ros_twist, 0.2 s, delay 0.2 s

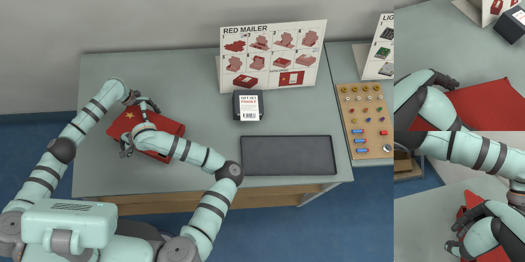R 413 23 193, -41 12 -91, 73 63 -25, 15, tips 13 25 104, 18 53 105, 4 51 104. L 600 -25 99, -60 -57 -57, -77 22 60, 81, tips 12 4 103, 18 -89 104, 3 -90 105. Base. Camera 70 -272 1395, 36 5 -93, 15 -99 1

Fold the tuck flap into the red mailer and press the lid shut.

right_twist: {linear: {x: 0.025, y: -0.013, z: -0.112}, angular: {x: -0.10, y: -0.78, z: 0.41}}
right_gripper: {position: 0.017}
right_thumb: {thumb_x: 0.000, thumb_y: 0.000, thumb_z: 0.000}
right_index: {index_x: 0.000, index_y: 0.000, index_z: 0.000}
right_middle: {middle_x: 0.000, middle_y: 0.000, middle_z: 0.000}
left_twist: {linear: {x: -0.001, y: 0.000, z: -0.002}, angular: {x: 0.01, y: -0.04, z: 0.00}}
left_gripper: {position: 0.081}
left_thumb: {thumb_x: 0.011, thumb_y: 0.020, thumb_z: 0.005}
left_index: {index_x: 0.000, index_y: 0.000, index_z: 0.000}
left_middle: {middle_x: -0.001, middle_y: 0.009, middle_z: 0.003}
cmd_vel: {linear: {x: 0.000, y: 0.000}, angular: {z: 0.00}}
